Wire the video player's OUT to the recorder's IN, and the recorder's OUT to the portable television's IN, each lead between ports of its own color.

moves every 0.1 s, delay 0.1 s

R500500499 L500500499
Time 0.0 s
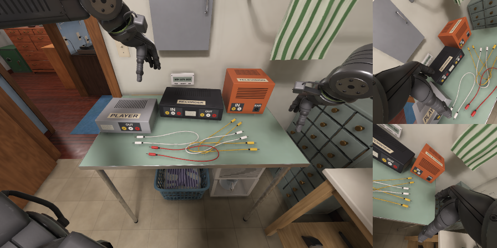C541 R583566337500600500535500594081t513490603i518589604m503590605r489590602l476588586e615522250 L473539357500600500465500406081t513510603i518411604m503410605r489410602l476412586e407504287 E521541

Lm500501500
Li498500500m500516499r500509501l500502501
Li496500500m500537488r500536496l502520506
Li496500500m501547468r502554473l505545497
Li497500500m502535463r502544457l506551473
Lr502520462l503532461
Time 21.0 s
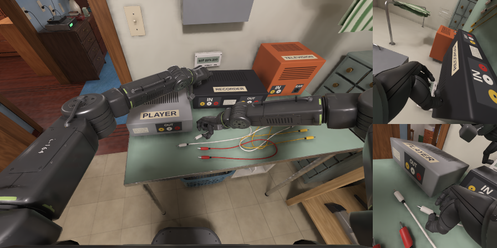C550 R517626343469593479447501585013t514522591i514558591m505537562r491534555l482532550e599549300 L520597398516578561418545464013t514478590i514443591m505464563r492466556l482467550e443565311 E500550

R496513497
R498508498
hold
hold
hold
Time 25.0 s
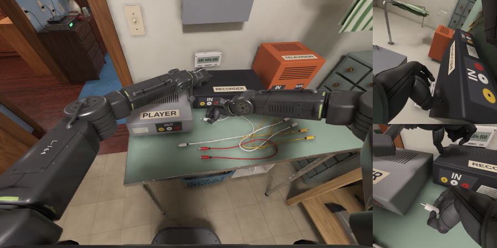C550 R524621359445580476491523597002t515528590i516548592m505538553r491536547l482535542e600550299 L520599398516578561418545464013t514478590i514443591m505464563r492466556l482467550e443566310 E500550

R504501504489522505500e497494502 L500504499
R504500504489522505500 L500504499
R504501503488521505500 L500503499
R503500503488521506500 L500504498
R503500502489521506500
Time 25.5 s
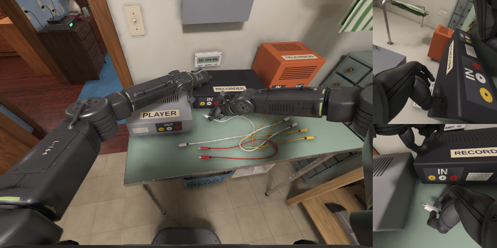C550 R526620361433572482518539590002t515528590i516548592m505538553r491536547l482535542e599547300 L520601398516578561418545464013t514478590i514443591m505464563r492466556l482467550e444567310 E500550

R503500502489521506500 L500504499
R502501502489521505500 L500504499
R502501501488521505500e497497502 L499504499
R502501501488521505500 L499504499
R502500501488521506500
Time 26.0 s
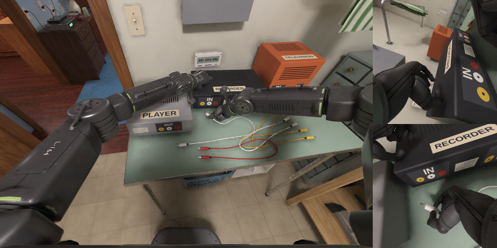C550 R526620363423564493539555574002t515528590i516548592m505538553r491536547l482535542e598547300 L521602398516578561418545464013t514478590i514443591m505464563r492466556l482467550e444568310 E500550

R501500501489521506500 L500504498
R501501501489521506500 L500504499
R501501501488521505500e495496503 L500504499
R501501501488521505500 L500504499
R501501501488521505500 L499504499
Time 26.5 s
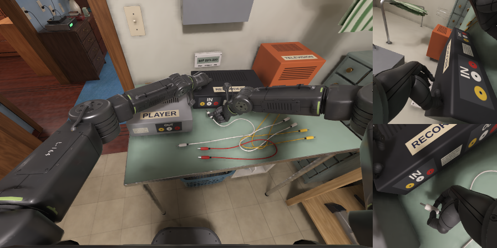C550 R527620364418557506552569550002t515528590i516548592m505538553r491536547l482535542e597547301 L521604398516578561418545464013t514478590i514443591m505464563r492466556l482467550e444568310 E500550

R501501500489521506500 L499504499
R501501501489521506500 L499505499
R500501501488521506500 L500506500
R499501502488521505500 L500507500
R500502505489519505500 L499508500
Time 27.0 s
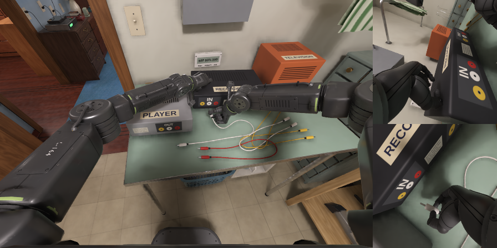C550 R527620366418553522557580521002t515528590i516548592m505538553r491536547l482535542e596546302 L521604398516578561418545464012t513478590i514443591m505464563r492466556l482467550e445568310 E500550

R501504512492515504500 Lt502502501
R501505518494510503500e489506507 L499509501
R501505522e486505508
R500505518e488504507
R500504512e493505504 Lt503503501
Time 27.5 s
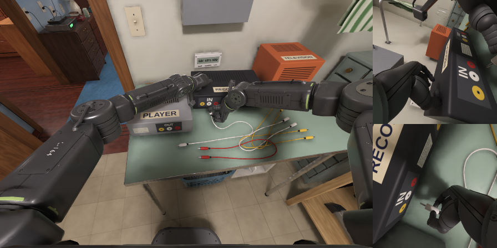C550 R528621371421552532555584500002t515528590i516548592m505538553r491536547l482535542e592548305 L521605399515578560418544464011t513477590i514443591m505464563r492466556l482467550e445569311 E500550

Re497503502 L499509501501500499500t504504502
hold
Ri503485489 Lt504504502
R500501500500501500500
Lt505505501
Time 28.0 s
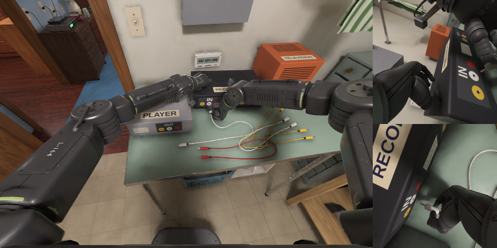C550 R528622374421552532555584499002t515528590i516548591m505538553r491536547l482535542e590550306 L521605398515578561418544463011t513477590i514443591m505464563r492466556l482467550e445569311 E500550

R500501501
Lt506506501
R500502504500499500500t502516491i503484488 L500510502t506506502
R501502507 L499512502
R501502510 Lt507506502
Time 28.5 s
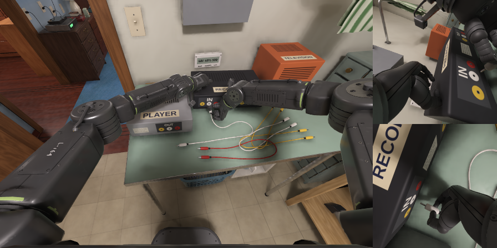C550 R528622374421552532555584499002t515528590i516548591m505538553r491536547l482535542e590550306 L521605399515578561418544463011t513477590i514443591m505464563r492466556l482467550e445569311 E500550

R500502513500499500500 L499513502
R500502514 Lt507507501
R499502514 Lt508507501
R499502511
hold
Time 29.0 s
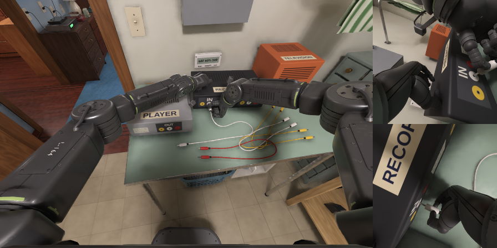C550 R528622379420552531555584500002t515528590i516548591m505538553r491536547l482535542e588552307 L521605399515578561418544463012t513477590i514443591m505464563r492466556l482467550e446569311 E500550

Lt509508502
R500501503
hold
R500501502
Lt510508501
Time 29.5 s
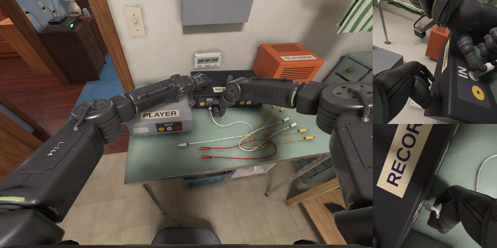C550 R528622380420552531555584500002t514528590i516548591m505538553r491536547l482535542e587553308 L521605399515578561418544464012t513478590i514443591m505464563r492466556l482467550e446568311 E500550

hold
Lt510509501
hold
Rt503518490i503483486 Lt510508500
R499501504t504519489i504482485
R499501506 Lt509508499
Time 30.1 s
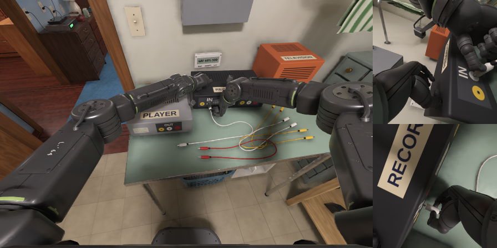C550 R528622380420552531555584500002t515528590i516548591m505538553r491536547l482535542e587553308 L521605399515578561418543464012t513478589i514443591m505464563r492466556l482467550e446568311 E500550

R499501508 Lt509509500
R499502509 Lt509510500
R499501510
R499501511501501500500
R499501511
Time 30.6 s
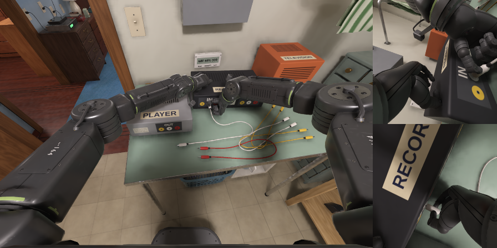C550 R527622383420552531555584500002t514528590i515548591m505538553r491536547l482535542e585554309 L521605399515578561417544464012t512478588i514443591m505464563r492466556l482467550e446568311 E500550

R499500511
Lt509510501
Rt504519489i504482487
Lt509510501
hold
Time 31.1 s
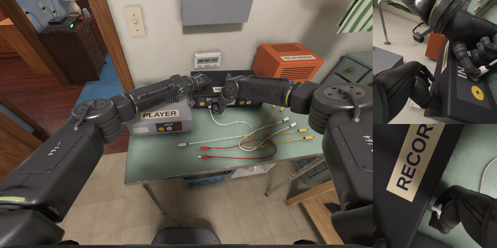C550 R527622384421552532555584500001t511529589i515548591m505538553r491536547l482535542e584554309 L521605399515578561417544464012t512477588i514443591m505464563r492466556l482467550e446568311 E500550

hold
R499501504t505513493i503486491 Lt508510501
R499501501t502504498i501495498
R499501500t500499500i500501500
R499501500t500498500 Lt507510501
R499501500t500498500i500501500 L498512502t507509501
Rt500497500i500502500 Lt506509501
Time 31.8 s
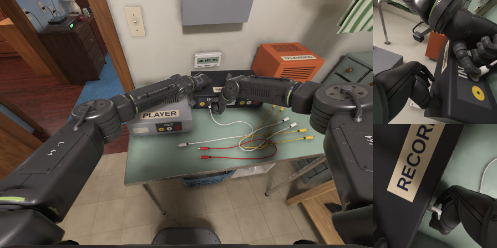C550 R527622384421551533554584500004t510528589i515550592m505538553r491536547l482535542e584554309 L521605399515578561418544464012t512478588i514443591m505464563r492466556l482467550e446568311 E500550

Rt500494501i499507499m500499502r500500501l500500501
R500500499t502495501i499508499m500499505r500499503l500499504
R505495495t503497501i499505500r500499506l500499503
R511490489500499499500m500500505r500500504l501499505 L498511502
R513487479501497499500m500500505r500500502e524480488 L498509501e500506499
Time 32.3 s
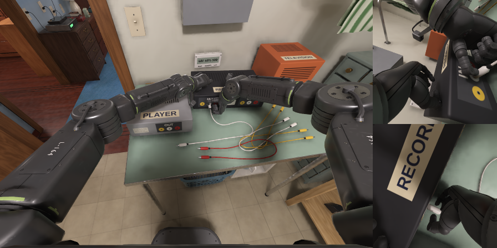C550 R528621383421552533555584500013t512522590i514558591m505537557r491535550l481534545e585553308 L521605399515578561418544464012t512478588i514443591m505464563r492466556l482467550e446568311 E500550

R513486472502495497500t501500500i500499500r500500502l501499503e527477485 L498508501
R509489474505490495500 L498506501
R505493480508485492500r500500502l500500501 L497505501
R501496485510482491500l500500501 L498503501
R500498486510481490500r500500501 L498502500
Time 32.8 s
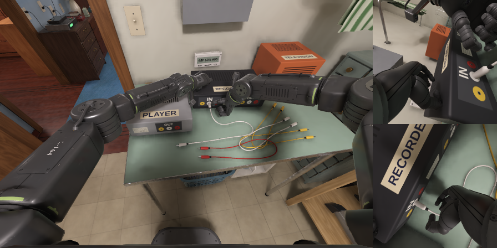C550 R532615374421554528558581510013t514521590i514557592m505537562r491535554l482533549e594545303 L521604399515578560418544463013t513479588i514443591m505464563r492466556l482467550e445568311 E500550

R499498484511480490500 L498501500
R499498482511480490500r500499501 L499500499
R498498479511480490500 L499499499
R498498477511480489500 L500498499
R497498475511480489500 L500497499
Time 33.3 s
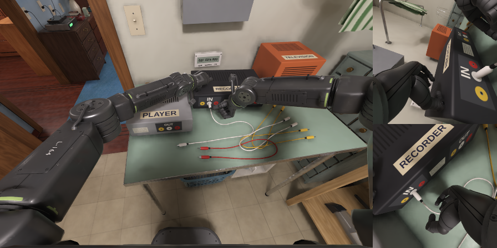C550 R533614367423562515562568539013t514521590i514557592m505537562r491534555l482533550e598542300 L521603398515578561418544464018t516484589i514443591m505464563r492466556l482467550e445568310 E500550

R498498474511480490500e514498489 L500496499
R497498474511481490500 L500496499t501502500
R498498474511481490500 L500496499t499498500
R497498474511481490500 L501496499t497494500
R497498474511480490500 L501495499t497493500
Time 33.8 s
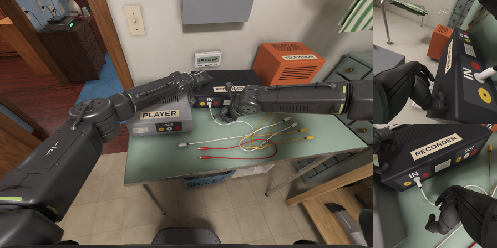C550 R532614356430571505557551565013t514521590i514557592m505537562r491534555l482533550e603541295 L521602399516578561418545464020t518486590i514443591m505464563r492466556l482467550e445568310 E500550

R497498474511480490500 L501495499t498494501
R497498474511480490500 L501495499
R497498474511480490500e512506489 L501496499
R497499474511480490500 L501496498
R497499476511480490500 L501497498
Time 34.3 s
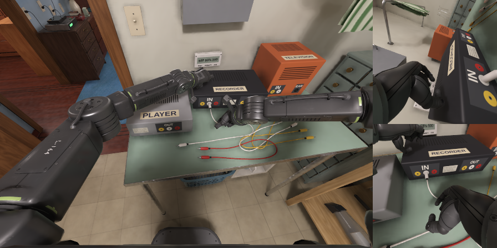C550 R532613346440580499541532585013t514521590i514557592m505537562r491534555l482533550e608540291 L522600399516578561418545464013t515479591i514443591m505464563r492466556l482467550e445566310 E500550

R497499478511481490500 L502496499
R497499481511481490500 L502496499
R497500483511480490500 L502496499500499499500
R498501485511480490500e507506493 L503497499
R498502486511481490500e507509493 L503497498
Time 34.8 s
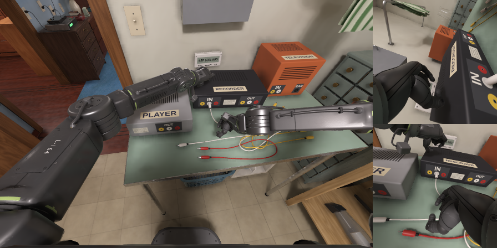C550 R531613337453588498519513597013t514521590i514557592m505537562r491534555l482533550e611542288 L522598399516578561419545464013t515478591i514443591m505464563r492466556l482467550e446566311 E500550

R498505481509485492500e507510493 L503497499
R497509475506489495500e505510494 L503498499
R498513476503494497500 L502498499
R498516482
R499513490
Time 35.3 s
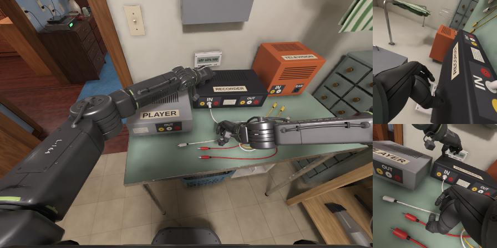C550 R531615330462593499499500600013t514521590i514557592m505537562r491534555l482533550e614545285 L524597399516578561419546463013t515478591i514443591m505464563r492466556l482467550e447566311 E500550

hold
hold
hold
hold
R494505499497500500500
R488509499494500500500
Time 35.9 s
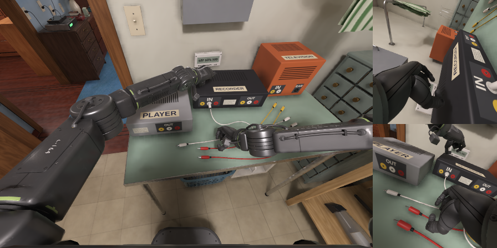C550 R531618327463593499499500600013t514521590i514557592m505537562r491534555l482533550e614548285 L524596399516578561419546463013t515478591i514443591m505464563r492466556l482467550e447566311 E500550

R479515499489500500500
R474520499485499501500
R475524499487499501500e472502527
R481525499491500500500
R488522499495500500500
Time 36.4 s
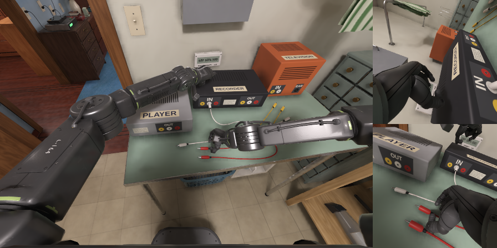C550 R523624327462592486498515599013t514521590i514557592m505537562r491534555l482533550e607548294 L524597399516578561419546463013t515478591i514443591m505464563r492466556l482467550e447566311 E500550

R494517498
R497511499
hold
hold
hold
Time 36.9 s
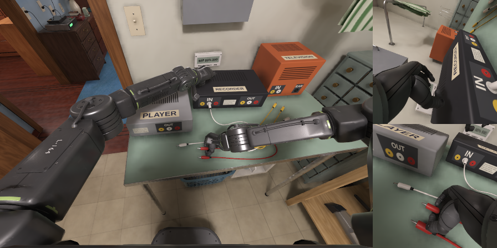C550 R520630327462591481498519598013t514521590i514557591m505537562r491534555l482533550e602551297 L524597399516578561419546463013t515478591i514443591m505464563r492466556l482467550e447566311 E500550

R500502499504500500500t500502500i500498500
R500502499508500500500t501505500i501496500
R500502498510500500500i501496500
R500502498511500500500i500495500
Ri500495500
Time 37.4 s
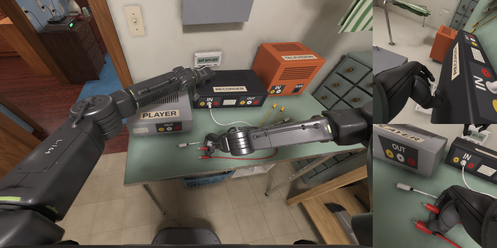C550 R521630327463592487498513599008t515524590i515554591m505537562r491534555l482533550e604553296 L524597399516578561419546463013t515478591i514443591m505464563r492466556l482467550e447566311 E500550

R499504499505500500500t499502500i500496500
Rt499502500i501495500
Rt499500500i500498499
Rt501507497i502493496m500500499r500500498l500500499
Rt502513493i503488492m500500497l501500498
